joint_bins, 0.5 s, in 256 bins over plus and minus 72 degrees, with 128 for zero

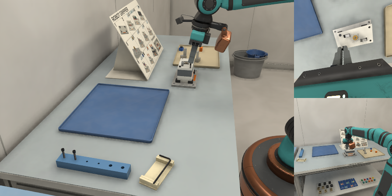R joints -24 -10 107 -2 72 -167, 547 214 110, 18 5 -98, 20 -98 -1, 6. Camera 254 1189 495, 39 -78 -48, -90 -44 -2

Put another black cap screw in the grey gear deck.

128 128 130 128 126 128 0
